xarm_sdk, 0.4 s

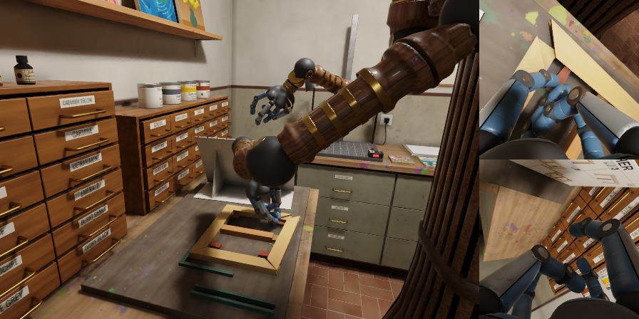R 586 -392 1207, 59 -17 -79, 76 -22 61, 6, tips 0 34 122, 35 0 179, 0 60 179, -35 0 179. L 458 -74 909, -47 3 -88, -87 15 47, 0, tips 0 -34 118, 13 -1 177, 0 4 157, -13 0 176. Base. Camera 331 886 1423, 26 -92 -29, -96 -28 2
right.set_servo_cartesian([586.0, -392.2, 1206.7, 142.1, -0.1, 73.6])
right.set_gripper_position(25)
right.move_thumb(0.0, 34.4, 121.6)
right.move_index(34.9, 0.1, 179.1)
right.move_middle(0.0, 59.7, 178.7)
right.move_ring(-34.7, 0.4, 178.6)
left.set_servo_cartesian([457.9, -74.4, 909.4, 152.2, -2.4, -98.8])
left.set_gripper_position(0)
left.move_thumb(0.0, -33.5, 117.7)
left.move_index(13.0, -0.5, 176.9)
left.move_middle(-0.1, 4.2, 157.0)
left.move_ring(-13.0, 0.2, 176.3)
base.move(0.0, 0.0, 0.0)

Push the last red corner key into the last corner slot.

right.set_servo_cartesian([585.9, -392.5, 1206.7, 142.1, 0.0, 73.6])
right.set_gripper_position(27)
right.move_thumb(0.0, 34.2, 121.2)
right.move_index(35.2, -0.1, 178.3)
right.move_middle(0.0, 59.7, 179.0)
right.move_ring(-35.3, 1.0, 178.5)
left.set_servo_cartesian([455.0, -74.6, 909.7, 152.1, -2.4, -98.8])
left.move_thumb(0.0, -34.7, 122.2)
left.move_index(-3.2, 0.0, 166.9)
left.move_middle(0.0, 14.7, 149.0)
left.move_ring(2.1, 0.5, 166.3)
base.move(0.2, 0.1, 0.0)
